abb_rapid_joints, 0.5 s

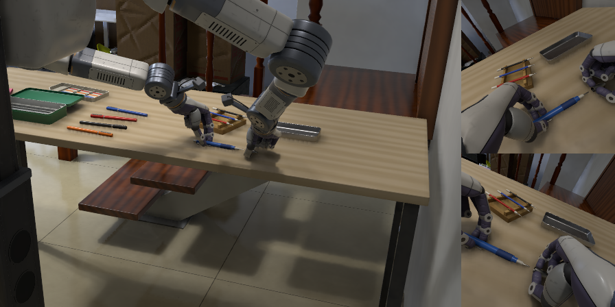R joints 29 61 -71 85 15 -13 80, 519 -340 -2, 12 29 -95, 99 -7 10, 0, tips 18 34 106, 19 55 108, 6 44 64, -10 41 57, -22 41 51. L joints 45 -8 -84 56 13 -45 80, 528 -209 15, -4 -30 -95, -98 17 -1, 6, tips 17 -35 124, 24 -57 125, 6 -56 123, -10 -43 56, -22 -42 51. Torso joints 778. Base. Camera -862 -676 603, 88 25 -39, 29 -96 4
T_ROB_R: MoveAbsJ [29.4,60.6,-71.0,85.2,14.9,-13.0,80.3], vmax, fine, tool0;
T_ROB_R: g_MoveTo 0.2;
T_ROB_R: Set_thumb [18.4,34.3,105.9];
T_ROB_R: Set_index [18.9,54.9,107.9];
T_ROB_R: Set_middle [6.3,44.1,63.6];
T_ROB_R: Set_ring [-9.8,41.2,56.5];
T_ROB_R: Set_little [-21.5,41.2,51.5];
T_ROB_L: MoveAbsJ [45.2,-7.8,-84.3,56.4,13.3,-45.4,80.5], vmax, fine, tool0;
T_ROB_L: g_MoveTo 6.0;
T_ROB_L: Set_thumb [17.1,-35.4,124.4];
T_ROB_L: Set_index [24.2,-56.9,125.4];
T_ROB_L: Set_middle [6.3,-56.0,122.6];
T_ROB_L: Set_ring [-10.1,-43.0,56.0];
T_ROB_L: Set_little [-22.0,-42.0,50.6];
Set_torso [778.2];
Set_base [0.0,0.0,0.0];

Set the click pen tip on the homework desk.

T_ROB_R: MoveAbsJ [47.3,57.8,-91.3,72.1,29.3,-3.6,75.6], vmax, fine, tool0;
T_ROB_R: g_MoveTo 0.0;
T_ROB_R: Set_thumb [18.4,41.3,100.9];
T_ROB_R: Set_index [20.6,45.7,102.3];
T_ROB_R: Set_middle [6.3,44.6,63.1];
T_ROB_R: Set_ring [-10.2,42.7,55.8];
T_ROB_R: Set_little [-21.3,41.6,51.0];
T_ROB_L: MoveAbsJ [44.3,-9.3,-84.8,52.1,13.1,-43.2,80.5], vmax, fine, tool0;
T_ROB_L: g_MoveTo 0.0;
T_ROB_L: Set_thumb [16.9,-55.4,117.4];
T_ROB_L: Set_index [22.3,-48.4,122.4];
T_ROB_L: Set_middle [5.9,-50.0,121.7];
T_ROB_L: Set_ring [-10.2,-42.6,55.7];
T_ROB_L: Set_little [-21.6,-42.0,50.5];
Set_torso [777.0];
